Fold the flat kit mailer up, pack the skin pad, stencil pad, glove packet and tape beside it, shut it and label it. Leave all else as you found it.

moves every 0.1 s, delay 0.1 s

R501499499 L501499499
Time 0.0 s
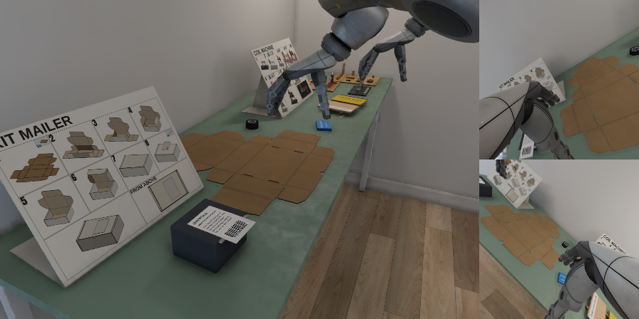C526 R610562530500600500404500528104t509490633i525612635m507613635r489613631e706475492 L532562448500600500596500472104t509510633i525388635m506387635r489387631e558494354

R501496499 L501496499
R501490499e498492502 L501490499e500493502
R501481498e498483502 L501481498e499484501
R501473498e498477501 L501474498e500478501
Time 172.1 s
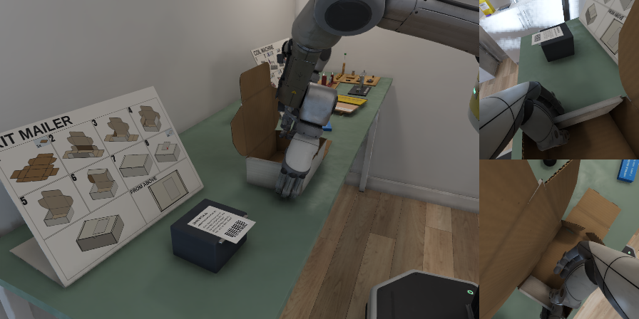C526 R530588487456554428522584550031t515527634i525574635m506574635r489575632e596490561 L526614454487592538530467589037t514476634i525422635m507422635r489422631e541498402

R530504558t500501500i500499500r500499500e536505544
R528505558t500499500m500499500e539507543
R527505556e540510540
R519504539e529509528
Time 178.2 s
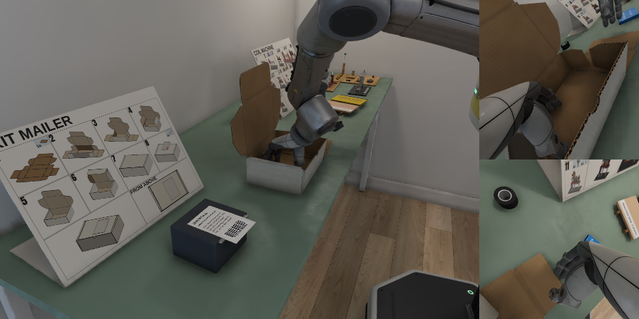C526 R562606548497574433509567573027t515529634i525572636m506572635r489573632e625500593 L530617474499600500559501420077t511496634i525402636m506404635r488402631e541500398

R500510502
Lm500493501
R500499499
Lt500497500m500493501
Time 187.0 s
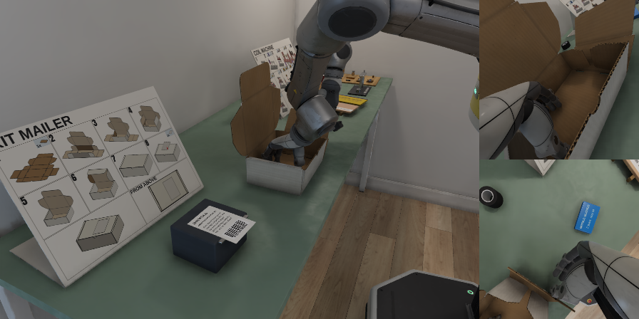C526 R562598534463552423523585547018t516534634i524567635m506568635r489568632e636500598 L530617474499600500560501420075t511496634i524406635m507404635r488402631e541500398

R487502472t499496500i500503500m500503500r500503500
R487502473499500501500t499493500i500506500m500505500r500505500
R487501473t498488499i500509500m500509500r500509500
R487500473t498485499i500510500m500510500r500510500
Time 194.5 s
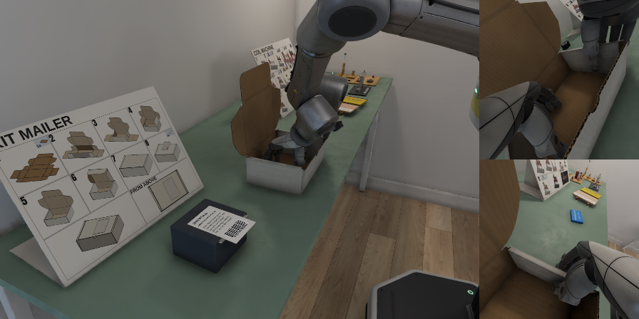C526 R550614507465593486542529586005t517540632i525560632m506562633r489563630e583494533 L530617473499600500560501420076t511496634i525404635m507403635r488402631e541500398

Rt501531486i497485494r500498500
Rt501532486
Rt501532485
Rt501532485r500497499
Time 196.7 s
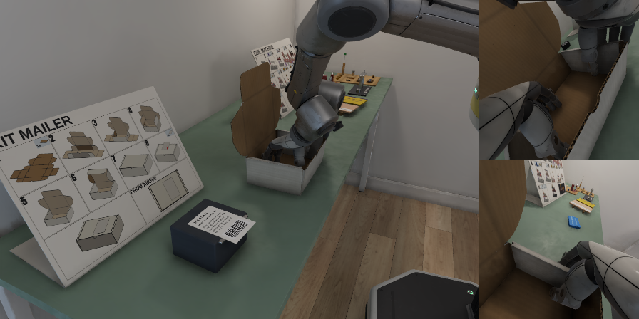C526 R550615507471596498544515589026t515530634i525572635m507571635r489572631e581496526 L530617474499600500560501420076t511496634i525405635m507403635r488402631e541500398

R496458502495499495500t500499500
R495457502495499495500t500501500i500499500m500499500r500499500
R489465502495499495500t501505500i500496500m500496500r500495500
R482475501494499494500t501504500i500495500m500495500r500495500
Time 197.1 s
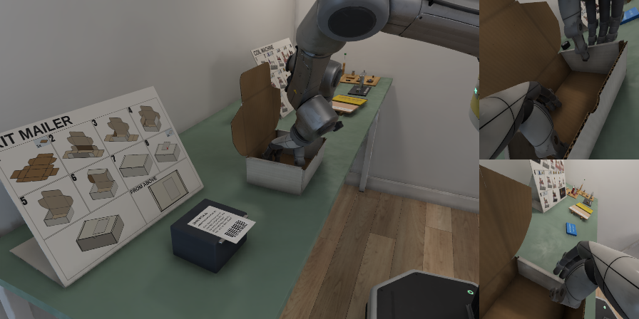C526 R549600507477597493543517589026t515529634i525571635m507571635r489572631e585487533 L530617474499600500560501420076t511496634i525405635m507403635r488402631e541500398

R480490500495499494500t500501500i500498500m500499500
R484502501497499496500t500506498i500496499m499498499
R491510500t500499500i500499500m500499500e495511497
R497511500499500500500t500499500m500500501e496509497
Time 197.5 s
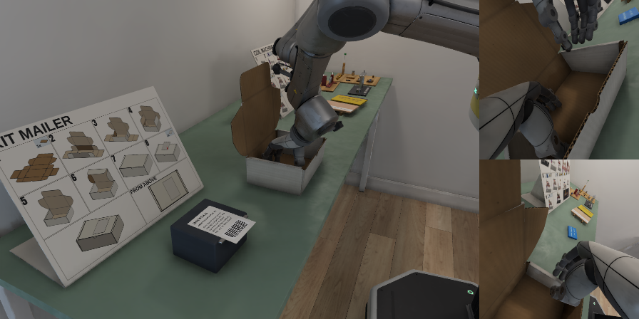C526 R542595507485598486543519588017t516534634i525567635m507568635r489567631e586488537 L530617474499600500560501420076t511496634i525405635m507403635r488402631e541500398

R500511500t500508498i499496499m500498499
R501511500t502519494i499491497m500496498
R500511499t502520494i499490497m500496499
R500510498t500510496i499493498m500498500
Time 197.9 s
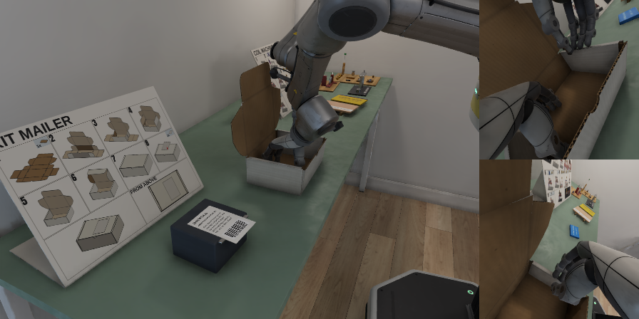C526 R541597508485598486543519588003t518543631i524562634m506563633r489566631e585490537 L530617473499600500560501420076t511496634i525404635m507403635r488402631e541500398

Rt497486505i501507503m500506504
Rm500508504
Ri501508502m500509504r500502502
Ri501509502m500510504r500502502
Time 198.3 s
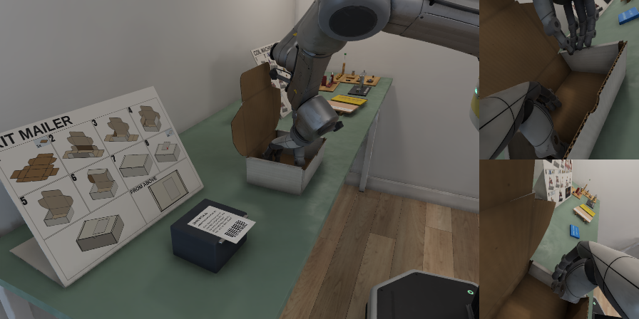C526 R541598508486598486543519588006t517538634i524560634m506561633r489566630e585491537 L530617473499600500560501420076t511496634i525404635m506403635r488402631e541500398

R500507499t500499500m500510505r499501502
R502491501t500497500i501513503m500514505r499505502
R505470506t499494499i501518502m500519504r499509502 L501508498
R514465523501501500500t499491500i500515501m500519502r500510500 L501492498
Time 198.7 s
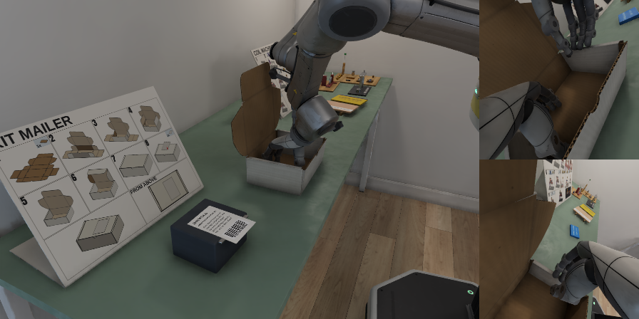C526 R541596507486598485543519588017t516534634i525567635m506568636r488568632e585490537 L530617473499600500560501420076t511496634i525404635m507403635r488402631e541500398

R526475542502501497500t498490500i500507499m500507498r501509499e522476531 L501471498
R535489554502501496500t498489500i500505499m500503498r501509499e524483537 L501451500500499500500i500499500
R538493558502501496500t498489500i500506500m500503499r500509499 L502443500t500499500i500502500m500501500r500502500
R539496558502501495500t498489500i500509500m500507500r500510500e527499547 L500446493500496500500t501496500i500506500m500504500r500505500
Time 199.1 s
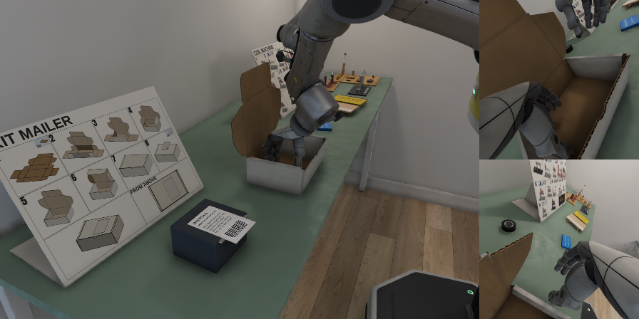C526 R549586522488599487544517588044t514522634i525581635m506583636r489581632e594479548 L529607473500600501560501420075t511495634i525403635m507403635r488402631e544490397

R537497557503501495500t498489500i500510500m500509500r500510500e528504547 L495452483501493501500t501492500i500509500m500508500r500508500
R535500558503502495500t498489500i500510500m500510500r500511500e531511550 L487466464502486502500t502490500i500510500m500510500r500510500
R533502558503502496500t498490500i500510500m500510500r500511500e533511545 L481481447503479503500t501491500i500505500m500506500r500505500
R532505558503503497500t498490500i500510500m500511500r500511500e534515543 L478490436503474504500t501497500i500504500m500505500r500505500e509517431
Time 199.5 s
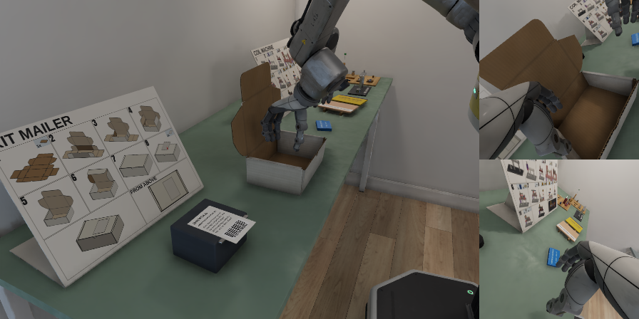C526 R564585546494599490546512588070t512508634i525594636m506594636r489594631e607479568 L527588466497600502568503427059t512487634i525413635m507411635r488410631e553473390

R531507558504503498500t498490499i500511499m500511499r500510500e535516540 L477492434503473505500t500497500m500504500r500504500
R531509560503503498500t498490499i500509500m500511499r500510500e537520539 L477492433503473505500t500495500i499504500m500502500e517523436
R530511561503504498500t499492499i500508500m500508500r500508500e538520534 L478492437503475505500t500501500i500501500m500501500r500501500e519520445
R530511561503504498500 L485494456502482504500t500499500i500501500m500501500e514513466
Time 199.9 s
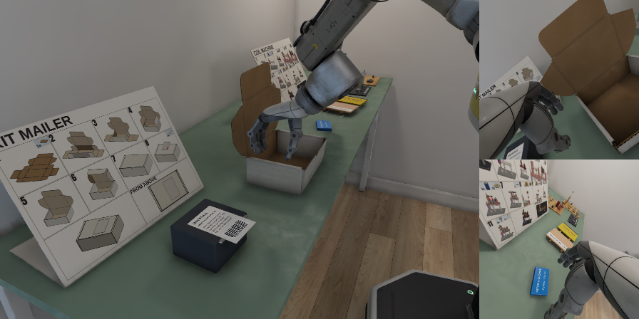C526 R577588570497600493550507586098t509494634i525608635m506608635r489609632e623484586 L517584440490599505589511456048t513481634i525417635m507416635r488416631e559480362

R529511561503504498500e537517526 L493497480t500501500i500499500e505505488
R529511561503504498500e537518523 L499499496
R530511562504504498500 L501500500499499500500
R530510560504503499500e533514515
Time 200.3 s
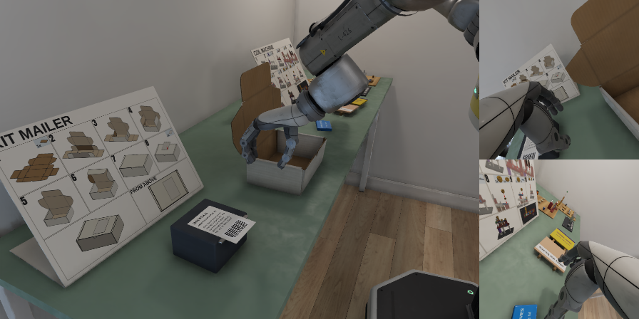C526 R588592595499600496555503584104t509490633i525611635m506613636r489613632e640491597 L513583429486599505594515470048t513481634i525417635m507417635r488416631e563483352

R530509559504503499500e532516514
R530510559503503499500
R529509559503504499500
R520506541
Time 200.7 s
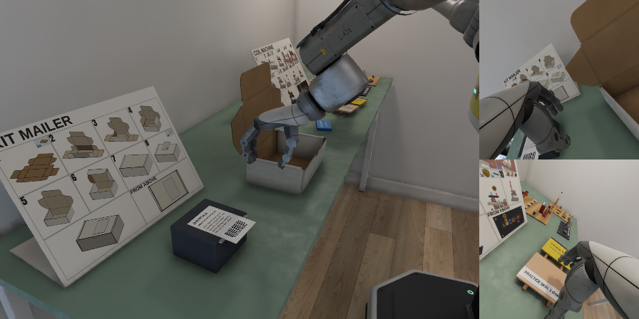C526 R600597619501600500558499581104t509490633i525610636m506613636r489613632e654496603 L513583429486599505595515471048t513482634i525417635m507417635r488416631e563483352

R509502518
R501499502502500500500
hold
hold
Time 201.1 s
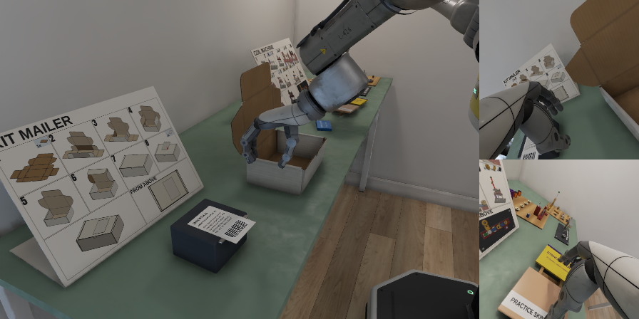C526 R605598630502600502560498580104t509490633i525610636m506613636r489613632e658498604 L513583429486599504595515471048t513482634i525417635m507417635r488416631e563483352

hold
hold
hold
R501498499
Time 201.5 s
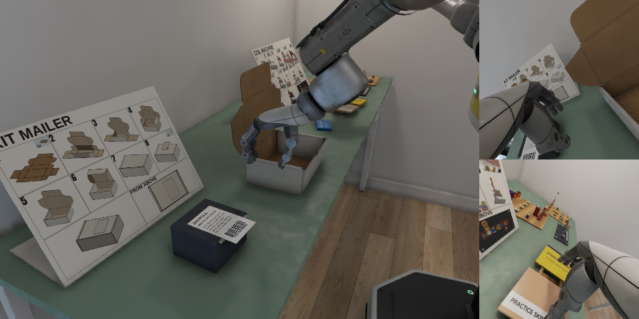C526 R605598630502600503560497580104t509490633i525610636m506613636r489613632e658498604 L513583429486599505595515471048t513482634i525417635m507417635r488416631e563483352

L500500498
hold
hold
hold
R498514494499500500500
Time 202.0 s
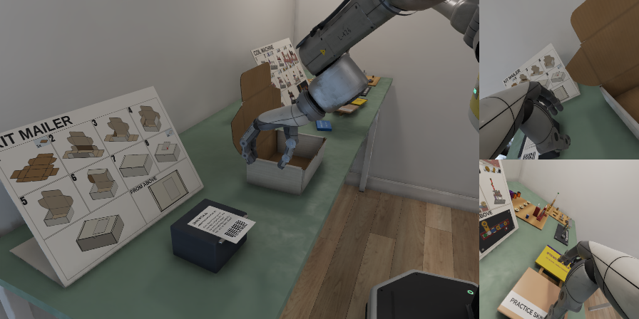C526 R605598630502600503560497580104t509490633i525610636m506613636r489613632e658498604 L513583429486599505595515471048t513482634i525417635m507417635r488416631e563483352

R495529489
R495534489499500501500
R496530492
R499525495
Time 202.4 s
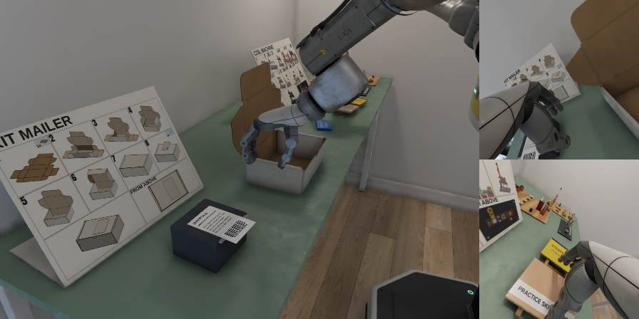C526 R603608627502600501560498580104t509490633i525610636m506613636r489613632e653502604 L513583429486599505595515471048t513482634i525417635m507417635r488416631e563483352

R501521497e486510499
R501512499
hold
hold
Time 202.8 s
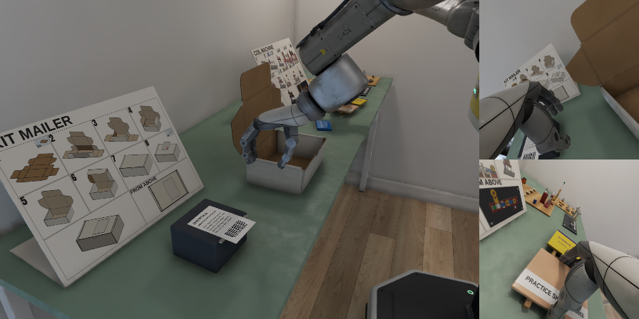C526 R603616626501600501560498580104t509490633i525611635m506613636r489613632e648506604 L513583429486599505595515471048t513482634i525417635m507417635r488416631e563483352

Rt500503501m500498500r500498500
Rt501506501m500495500r500495500 L501499500
Rt500502501m500491500r500492500
Ri499500500m501500500r500496500
Rt500509502i499495501m500501500r500499500
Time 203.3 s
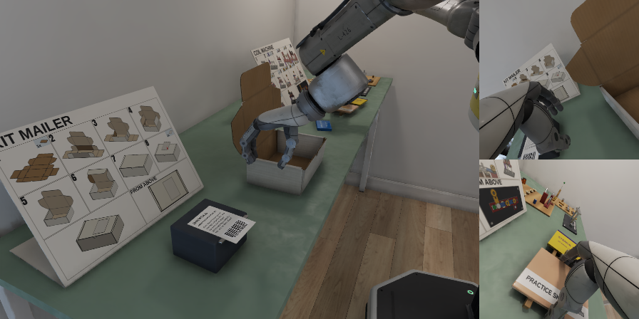C526 R603616626501600501560498580102t509493634i525611635m506609635r489608632e648506604 L513583429486599505595515471048t513482634i525417635m507417635r488416631e563483352

Rt500519504i499491503m500498501r500498500
Rt500524504i500489503m500494501r500497500
Rt500517503i500492502m500496501
Rt500505501i500497501m500499500r500499500
